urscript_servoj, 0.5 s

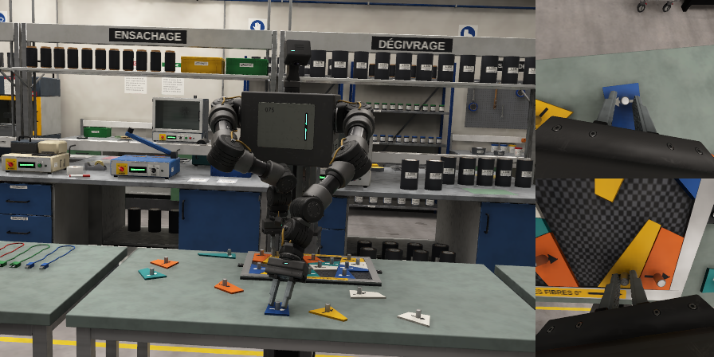R joints 72 -15 -123 112 -69 -26 9, 244 13 29, 0 1 -100, 45 -89 -1, 18. L joints 74 7 -124 49 -25 -14 -51, 742 140 25, 58 -9 -81, -16 -99 0, 29. Torso joints 893. Base. Camera 2239 487 581, -96 -25 -14, -26 97 4
servoj([1.2619, -0.2580, -2.1463, 1.9463, -1.2085, -0.4591, 0.1636]) # right
rq_move(213) # right
servoj([1.2898, 0.1289, -2.1597, 0.8507, -0.4308, -0.2452, -0.8885]) # left
rq_move(189) # left
set_torso([0.893])
set_base([0.000, 0.000, 0.0000])

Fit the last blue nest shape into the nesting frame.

servoj([1.2650, -0.2609, -2.1444, 1.9552, -1.2158, -0.4557, 0.1758]) # right
rq_move(189) # right
servoj([1.2920, 0.1311, -2.1588, 0.8574, -0.4324, -0.2482, -0.8873]) # left
rq_move(255) # left
